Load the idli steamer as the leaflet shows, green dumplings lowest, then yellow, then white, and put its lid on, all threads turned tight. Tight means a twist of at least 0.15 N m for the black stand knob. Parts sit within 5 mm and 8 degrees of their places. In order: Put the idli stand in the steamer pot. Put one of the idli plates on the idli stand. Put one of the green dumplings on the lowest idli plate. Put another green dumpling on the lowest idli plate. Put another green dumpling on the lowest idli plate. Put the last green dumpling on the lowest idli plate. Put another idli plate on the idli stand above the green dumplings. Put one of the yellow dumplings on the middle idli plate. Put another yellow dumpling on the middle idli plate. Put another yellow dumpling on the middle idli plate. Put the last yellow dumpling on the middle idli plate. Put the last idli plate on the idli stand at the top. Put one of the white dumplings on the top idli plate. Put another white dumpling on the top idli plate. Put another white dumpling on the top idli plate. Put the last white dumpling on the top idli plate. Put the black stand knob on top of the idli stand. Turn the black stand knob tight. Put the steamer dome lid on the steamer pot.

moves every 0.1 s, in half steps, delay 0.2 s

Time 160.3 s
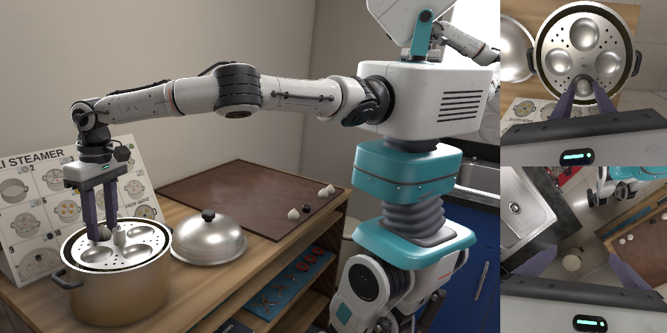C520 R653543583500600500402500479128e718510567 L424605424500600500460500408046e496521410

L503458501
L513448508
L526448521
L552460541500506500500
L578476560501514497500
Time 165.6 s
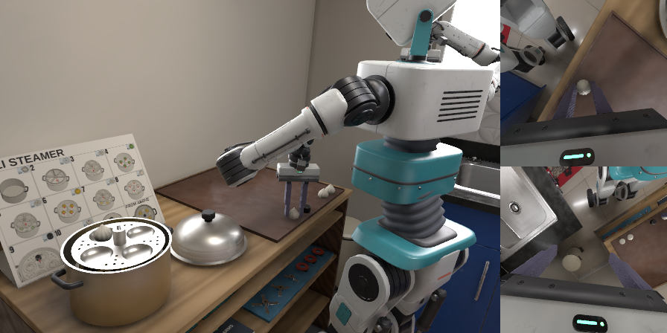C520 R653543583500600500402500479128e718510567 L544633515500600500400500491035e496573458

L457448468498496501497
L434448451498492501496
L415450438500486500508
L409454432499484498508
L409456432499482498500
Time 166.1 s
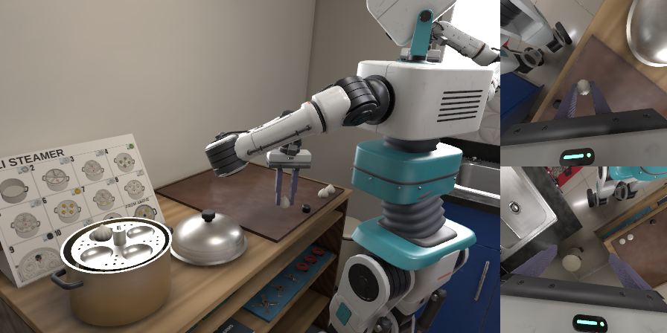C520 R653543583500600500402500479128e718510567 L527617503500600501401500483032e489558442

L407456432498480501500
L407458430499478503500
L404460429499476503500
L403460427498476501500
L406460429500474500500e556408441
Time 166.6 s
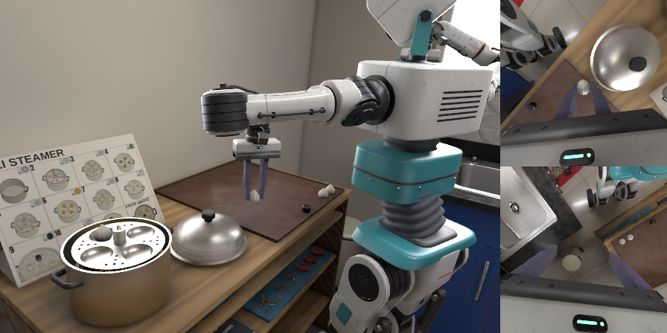C520 R653543583500600500402500479128e718510567 L501606484500600500407500464032e494525413

L405460427500474500508e555432450
L407462426499474503500e548448462
L408464424499472503500e542460473
L410466423498472501500e533474478
L411468420498474501500
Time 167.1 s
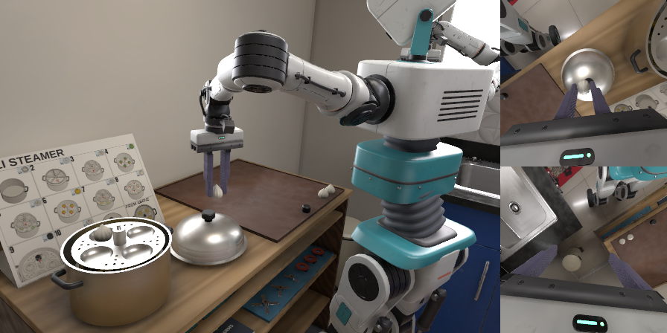C520 R653543583500600500402500479128e718510567 L476595463500600500419500441031e508506400

L413470418498476501500
L413472413498476501500
L417474412499476503500
L420480409499476503500
L423484404499478503500
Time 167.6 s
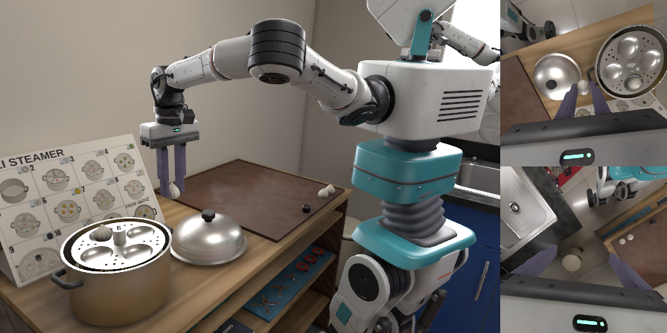C520 R653543583500600500402500479128e718510567 L452587439500600500436500424031e512503397

L428492400498480501500
L430496399498482501500
L434508404498484501500
L441520414498488501500
L457528436496492501500
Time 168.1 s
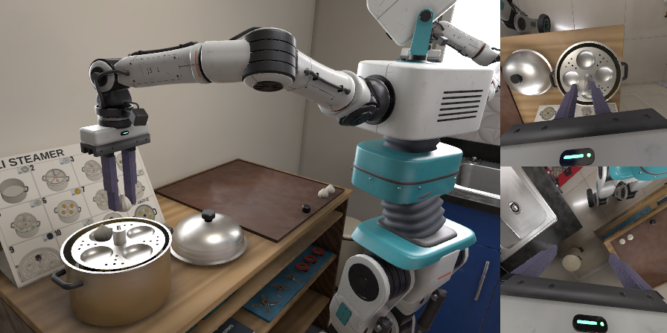C520 R653543583500600500402500479128e718510567 L435586415501600501449501414031e507508400

L475532464
L489526485
L497512497
L498504501501500502500
L500500500
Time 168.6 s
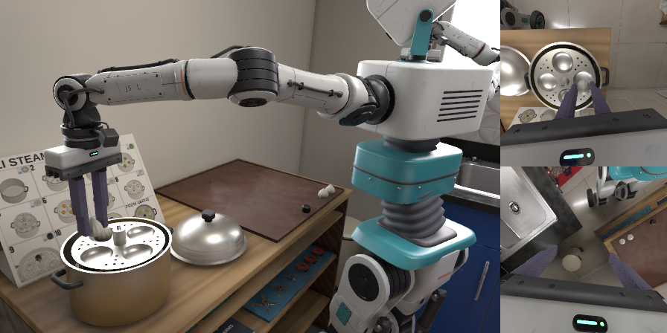C520 R653543583500600500402500479128e718510567 L428592405500600499452500412031e503514403

hold
L501510502
L501526502
L501540502
L500548500
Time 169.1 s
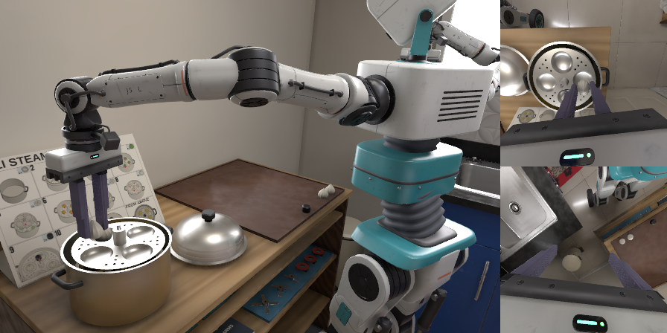C520 R653543583500600500402500479128e718510567 L428596405500600500452500412031e503514403

L500546500
L500534500
L500520500
hold
hold
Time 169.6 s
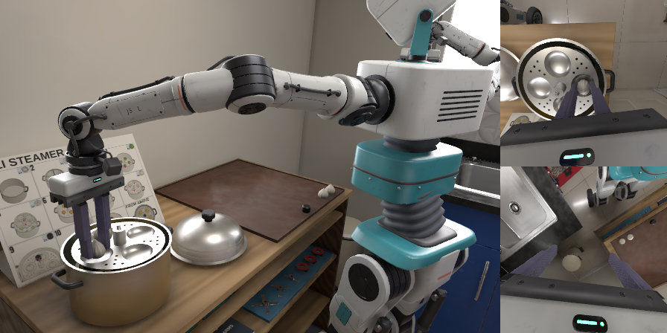C520 R653543583500600500402500479128e718510567 L428605405500600500452500412031e501517404

hold
L500500500499500498515
hold
hold
hold
hold
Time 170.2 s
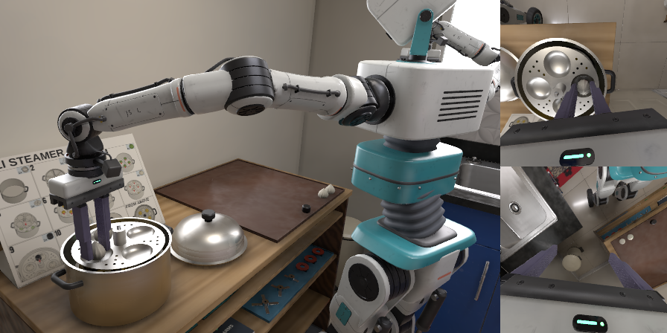C520 R653543583500600500402500479128e718510567 L428605405500600500452500412043e501518404

hold
L500486500
L500464500
L506444506
L517430518
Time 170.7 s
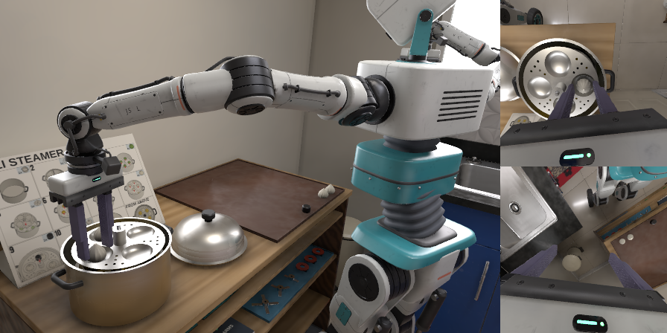C520 R653543583500600500402500479128e718510567 L429600405500600500452500412046e501517404

L537434540500504500500
L563452567502508499500
L582470584502510499500
L589482592502510499500
L592494595502512499500
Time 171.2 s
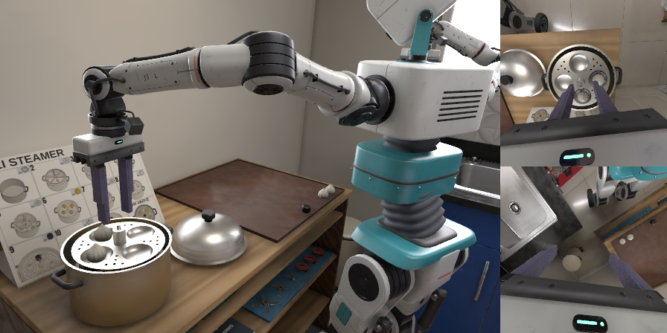C520 R653543583500600500402500479128e718510567 L444586421499600499447499415046e512505397

L592500597501514497500
L592504597501516497500
L592508595501516497500
L592512595503516497500
L592516597503518497500
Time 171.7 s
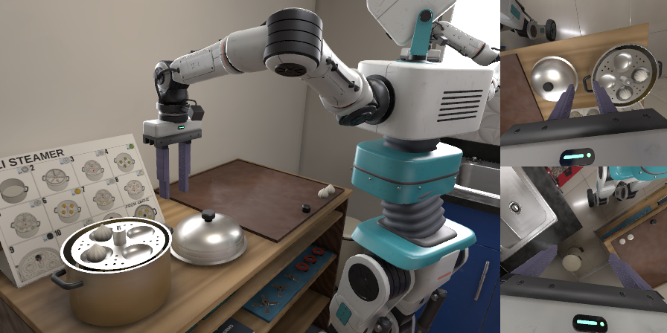C520 R653543583500600500402500479128e718510567 L466586445499600499437498422046e518499395

L591518598501518497500
L591518598502518499500
L592520595502520499500
L591520594501520497500
L585520589501518497500
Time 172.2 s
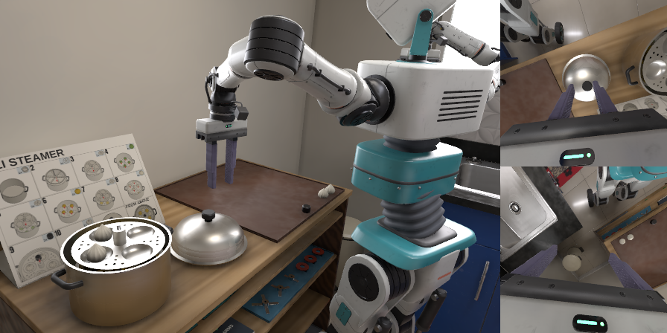C520 R653543583500600500402500479128e718510567 L494591474499600499423499436046e507504401

L577520582501516497500
L570520575501516497500
L572520575501516497500e453642605
L576522580502516499500e469618625
L582522586502518499500e483596641
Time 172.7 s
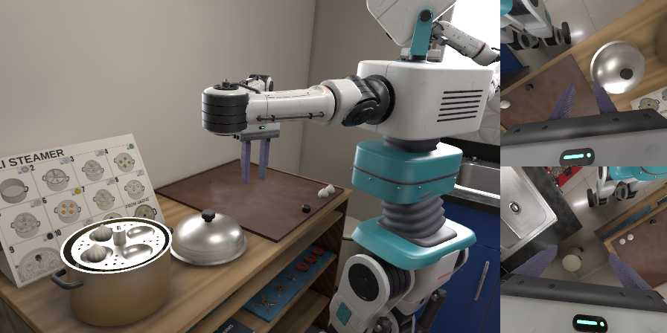C520 R653543583500600500402500479128e718510567 L512596494500600499415500448046e489538424

L588524590502518499500e494564648
L591526594500518500500e499524651
L591528594500520500500e507498645
L590528592501518497500e521490635
L589530592501516497500e537498627
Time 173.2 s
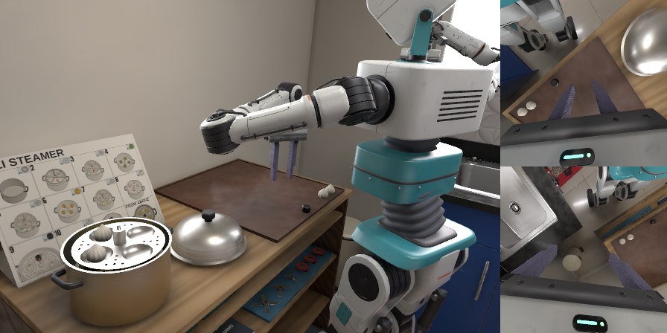C520 R653543583500600500402500479128e718510567 L536603519499600499407499463046e487552465

L589532592501516497500e553514617
L590534592501516497500e567522608
L590536592503514497500
L590538592503512497500
L584542585501512497500
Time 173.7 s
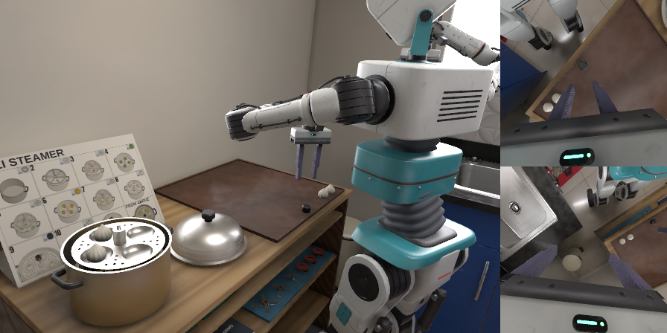C520 R653543583500600500402500479128e718510567 L560612544499600499403499477046e503555498

L575546578501510497500
L555544557503506497500
L535538535
L516526516
L506512504
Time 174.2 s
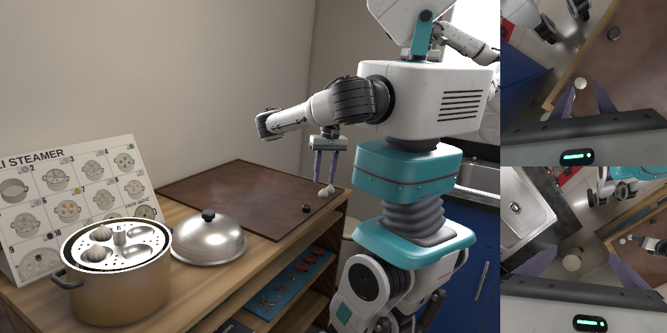C520 R653543583500600500402500479128e718510567 L577623562499600499401499484046e522559513

hold
hold
L501504502
L503522501
L502542499
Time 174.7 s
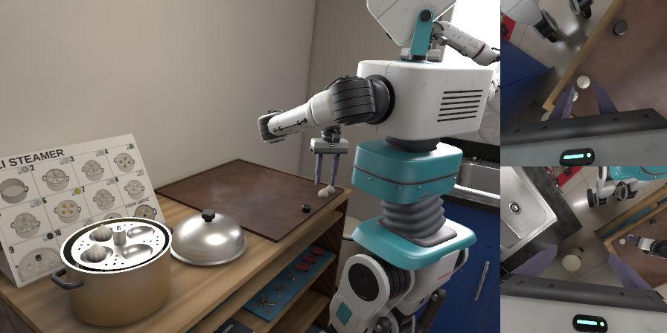C520 R653543583500600500402500479128e718510567 L578625563500600500401500484046e522560512

L501548497
L500540500
L500522500
hold
L500500500
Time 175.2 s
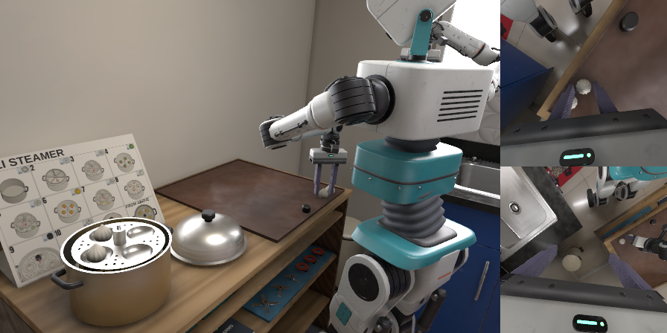C520 R653543583500600500402500479128e718510567 L578635563500600500401500484046e524565511

L500500500
L500500500500500500497
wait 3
L500500500500500500497
hold
L500500500500500500497
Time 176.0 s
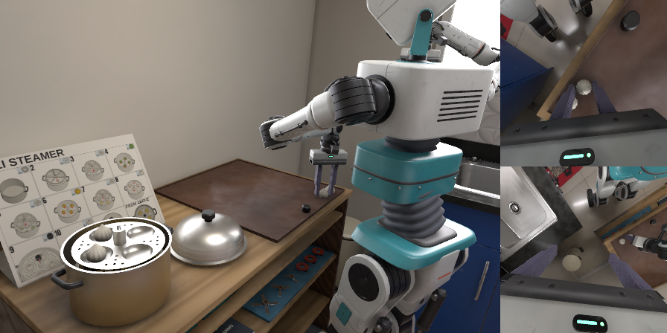C520 R653543583500600500402500479128e718510567 L578635563500600500401500484040e524565511

hold
L500500500500500500497
hold
L500498500e499492504
L500482500
L497466499500500500497
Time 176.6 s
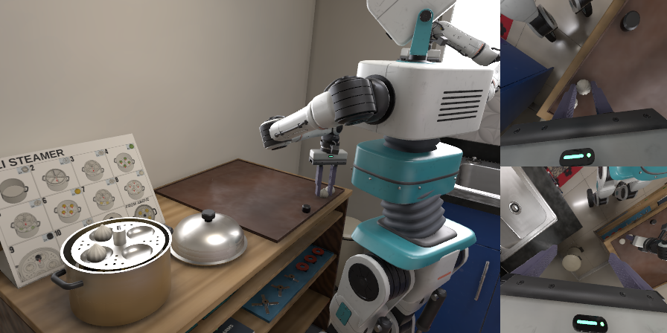C520 R653543583500600500402500479128e718510567 L578635563500600500401500484036e523564511

L484456484
L466454469
L443458445
L424464425498498501497
L413466418498496501500
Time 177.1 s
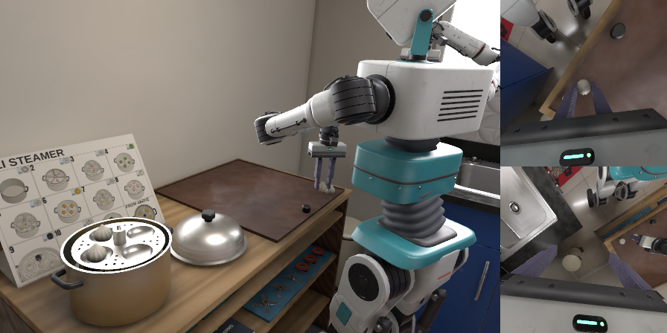C520 R653543583500600500402500479128e718510567 L573625558500600501401500484033e514560506

L409468413e416476410
L408470411498496501500e421470400
L408472411498496501500
L408474411498496501500
L408474411497496499497
